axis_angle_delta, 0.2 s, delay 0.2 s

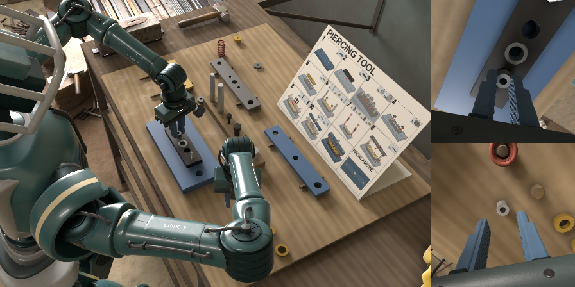R 404 -275 75, 0 -1 -100, 71 -71 1, 33. L 447 19 75, 1 0 -100, -100 -1 -1, 16. Base. Camera -61 -720 1065, 43 48 -76, 74 -67 -1

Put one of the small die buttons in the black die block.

right position: 0.0 0.0 0.0
left position: 0.0 0.0 0.1; rotation: -0.95 0.24 -0.20 2.2; gripper: 0.0
base: 0.0 0.0 0.0
